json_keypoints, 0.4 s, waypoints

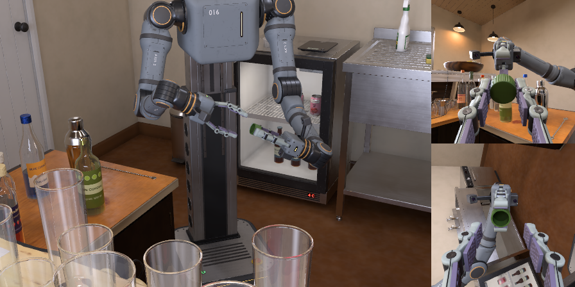R 499 -86 1015, 6 88 -48, -3 -48 -88, 57. L 503 -19 983, -5 -88 46, -100 5 0, 32. Camera 1932 -561 1588, -89 25 -39, 28 96 -2
{"right": {"points": [492.2, -191.3, 1072.8, 500.0, -67.8, 1049.0, 497.6, -104.6, 981.6]}, "left": {"points": [508.3, 86.9, 927.8, 476.9, -17.8, 983.5, 528.5, -20.7, 983.3]}}

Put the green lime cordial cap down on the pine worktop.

{"right": {"points": [493.1, -189.2, 1073.6, 499.6, -65.3, 1051.4, 497.4, -101.3, 983.5]}, "left": {"points": [508.3, 86.8, 927.9, 492.7, -18.8, 983.5, 512.7, -19.9, 983.4]}}
